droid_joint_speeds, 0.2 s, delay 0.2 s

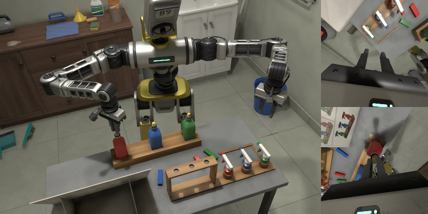R joints 81 63 -77 130 -90 97 -78, 332 -226 218, 0 -1 -100, -59 -81 0, 13. L joints 96 82 -81 107 95 -104 -14, 370 410 282, 0 0 -100, -64 -77 0, 34. Torso joints 418. Base. Camera 1196 -18 1101, -74 0 -67, 5 100 -6

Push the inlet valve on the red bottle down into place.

[-0.06, 0.00, -0.04, 0.00, -0.08, -0.05, 0.00, 0.91, 0.00, 0.00, 0.00, 0.00, 0.00, 0.00, 0.00, 0.69, 0.000, 0.000, 0.000, 0.00]
